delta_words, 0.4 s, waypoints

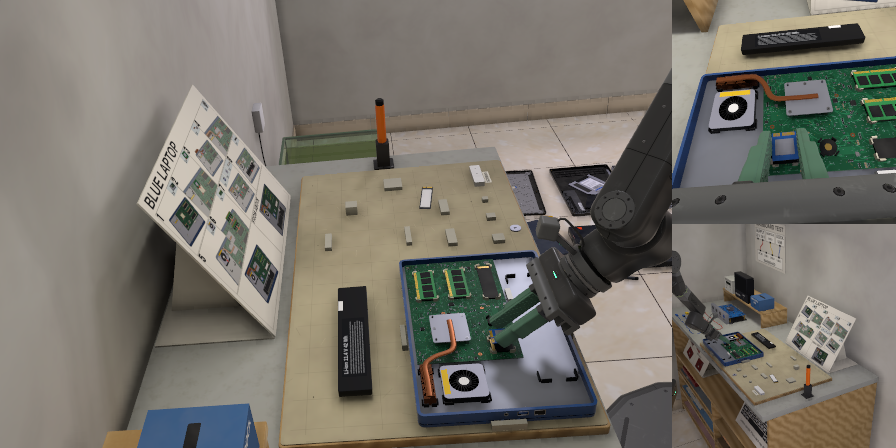R 167 661 702, -75 66 0, 0 0 100, 26. Base. Camera 724, -5 55 83, 100 10 0

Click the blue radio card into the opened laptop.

R down 8 near 1 cw 1 close 25 B500500500
